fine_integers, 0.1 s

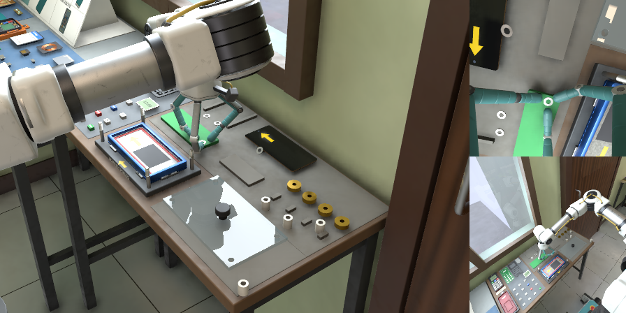R 554 57 -12, 0 0 -100, -98 17 0, 21, tips 0 -17 168, 15 9 168, -15 9 168. Base. Camera 42 -926 782, 42 69 -59, 86 -51 1
55425,5742,-1222,-20174,24072,15,2134,0,-1684,16755,1517,863,16787,-1461,852,16789,0,0,0

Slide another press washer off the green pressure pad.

55394,5743,-1322,-20181,24076,34,1054,0,-1188,16761,1017,563,16787,-961,552,16789,2,8,0
